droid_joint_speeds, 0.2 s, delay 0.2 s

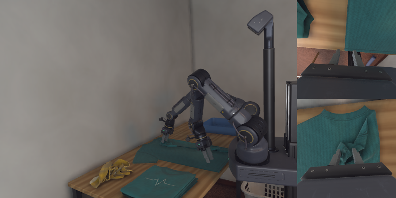R joints -3 64 -30 65 11 28 -3, 680 -326 803, 37 -9 -93, -26 -97 0, 38. L joints -26 51 5 114 -20 46 37, 284 28 831, -33 8 -94, -24 -97 0, 40. Torso joints 516. Base. Camera 88 1336 1404, 38 -91 -15, -92 -38 -8

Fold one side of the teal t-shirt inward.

[0.03, -0.01, 0.04, 0.00, -0.01, 0.00, -0.05, 0.73, 0.00, 0.00, 0.00, 0.00, 0.00, 0.00, 0.00, 0.64, 0.000, 0.000, 0.000, 0.00]
